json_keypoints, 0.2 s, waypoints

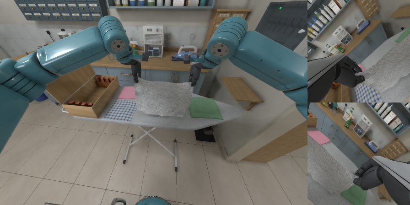R 553 -126 1143, 0 0 -100, 100 -1 0, 0, tips 15 44 122, 22 53 125, 4 52 124. L 560 131 1142, 0 0 -100, -100 2 0, 0, tips 16 -42 123, 22 -54 125, 4 -50 123. Base. Head 6 43. Camera 141 8 1396, 73 7 -68, 10 -99 0
{"right": {"points": [552.3, -125.5, 1262.5, 542.5, -125.6, 1142.5, 562.5, -125.8, 1142.6], "thumb": [15.1, 43.8, 122.4], "index": [22.1, 52.9, 124.6], "middle": [4.5, 52.5, 124.0]}, "left": {"points": [560.3, 131.7, 1262.0, 549.9, 131.6, 1142.0, 569.9, 131.3, 1141.9], "thumb": [16.0, -42.4, 123.1], "index": [22.2, -54.2, 125.3], "middle": [4.0, -50.4, 122.9]}, "base": [0.0, 0.0, 0.000], "head": [0.101, 0.752]}

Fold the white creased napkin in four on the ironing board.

{"right": {"thumb": [17.3, 56.5, 116.8], "index": [19.9, 42.4, 120.4], "middle": [4.7, 48.3, 122.0]}, "left": {"thumb": [17.4, -58.3, 116.3], "index": [20.4, -41.7, 120.2], "middle": [4.1, -49.0, 122.1]}, "base": [0.1, 0.0, 0.000]}
